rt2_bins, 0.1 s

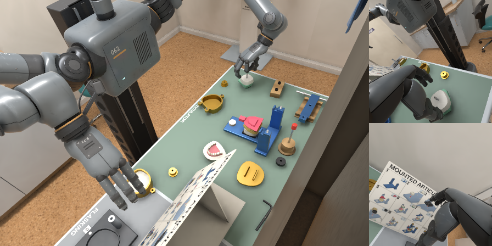R 468 -379 309, -1 0 -100, 98 -17 -1, 96, tips 17 -13 122, 29 106 123, 6 107 125, -18 107 121. L 414 345 79, -2 -3 -100, 49 87 -3, 69, tips 17 -4 124, 27 -90 125, 6 -90 124, -13 -40 67. Base. Camera 789 -471 766, -47 47 -75, 80 59 -14

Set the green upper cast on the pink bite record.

0 128 128 128 128 128 128 0 128 128 128 128 128 128 128 128 128 128 128 128 128 128 118 128 128 128 71 128 128 128 128 128 128 128 128 128 128 128 128 128 128 128
